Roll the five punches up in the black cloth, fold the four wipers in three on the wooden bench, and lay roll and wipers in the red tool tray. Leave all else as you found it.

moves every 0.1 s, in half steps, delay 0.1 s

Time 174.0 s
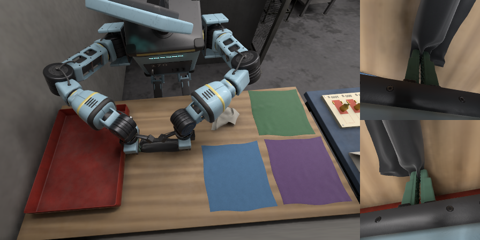C560 R444685317500600500508500400005e383617362 L497686321500600499493501600005e556616368

hold
R500502500492500501500 L500500500493500498500
R498500501485500499500 L500500500487500499500
R499500503478500498500 L501500502478500499500
R499500503473500497500 L500498504473500497500
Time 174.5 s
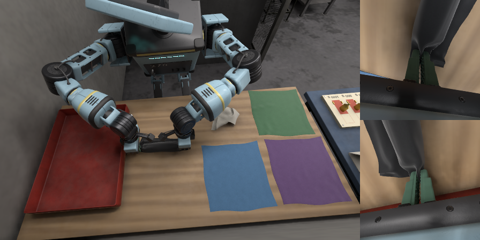C560 R444685317500600494508494400005e381617363 L497686321501600494493506600005e557615368

R500498504471500498500 L500498504471498498500e509466514
R500498504473500497500 L500498504471500498500
R500498506473500497500 L500498504471500498500
R500496504471500498500e483488513 L500498504473500497500
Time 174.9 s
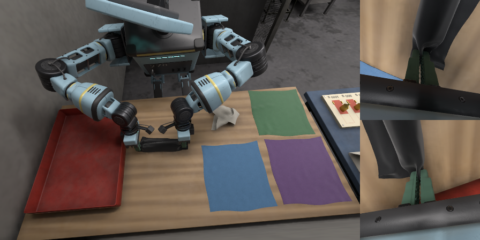C560 R444685318502597474507474404005e376615366 L497686321502596473493527596005e560609371

R500498504472500500500 L500496506473500497500
R500498506471500498500 L500498506471500498500
R500500506471500498500 L500500506471500498500
R500498506471500498500 L500498506471500498500e502504499
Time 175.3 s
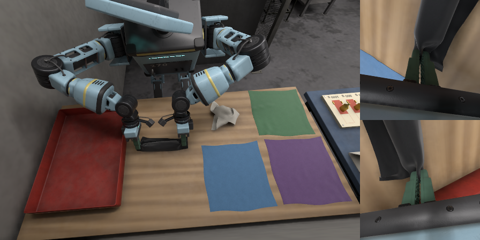C560 R444685319503589454507454412005e372613368 L497685323504588454493547588005e560604373

R498498507471500498500 L500498506471500498500e507516495
R498498507473500497500 L500498506473500497500
R500496506476500498500e494508500 L498496507476500498500
R500496504478500499500 L498496505478500498500
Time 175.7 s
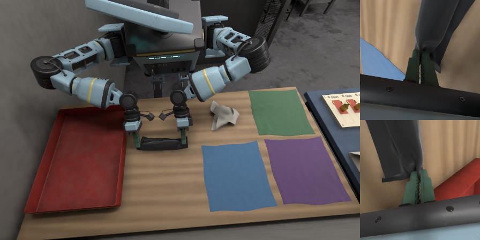C560 R443684320505577436505436423005e370615369 L497685324505577436494564576005e560606372

R501498504483500500500 L500500504482500498500
R501500502487500499500 L501500504487500500500
R501500502 L501498502494500500500
hold
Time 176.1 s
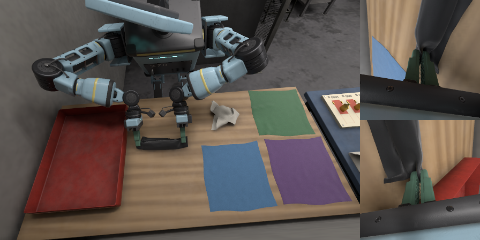C560 R444684321506567426505426433004e370618369 L496685325505567426495574567005e558606372

L500500500
hold
hold
hold
